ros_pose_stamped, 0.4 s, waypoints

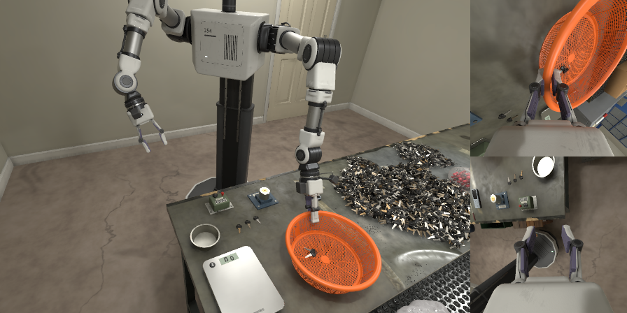R 642 -30 265, 9 47 -88, 65 -70 -30, 49. L 592 532 86, 41 29 -86, 72 48 50, 11. Camera 1281 459 727, -80 -25 -54, -33 94 5
right_pose: {position: {x: 0.6420, y: -0.0300, z: 0.2650}, orientation: {x: -0.912, y: -0.327, z: -0.127, w: 0.212}}
right_gripper: {position: 0.0487}
left_pose: {position: {x: 0.5920, y: 0.5319, z: 0.0861}, orientation: {x: 0.453, y: 0.853, z: 0.232, w: 0.118}}
left_gripper: {position: 0.0112}

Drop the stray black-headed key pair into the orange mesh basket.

right_pose: {position: {x: 0.6421, y: -0.0303, z: 0.2649}, orientation: {x: -0.912, y: -0.327, z: -0.126, w: 0.213}}
left_pose: {position: {x: 0.5919, y: 0.5370, z: 0.0647}, orientation: {x: 0.453, y: 0.851, z: 0.235, w: 0.120}}
left_gripper: {position: 0.0000}
